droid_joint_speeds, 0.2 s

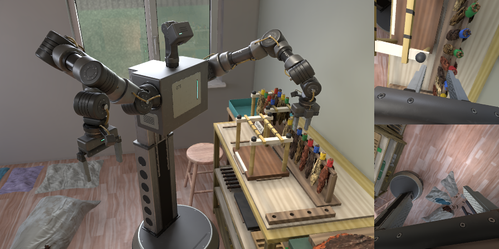R joints 15 136 -22 112 -69 40 104, 269 -600 404, 0 0 -100, 0 -100 0, 110. L joints 120 12 -134 75 -67 39 103, 604 224 280, -8 6 -100, 71 71 -1, 44. Torso joints 766. Camera 940 -1033 931, -55 70 -46, 79 61 -3

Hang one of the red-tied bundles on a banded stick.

[0.02, -0.01, -0.02, 0.01, 0.00, -0.02, 0.00, 0.00, -0.32, 0.11, 0.11, -0.68, -0.07, -0.12, -0.60, 0.60, 0.006]
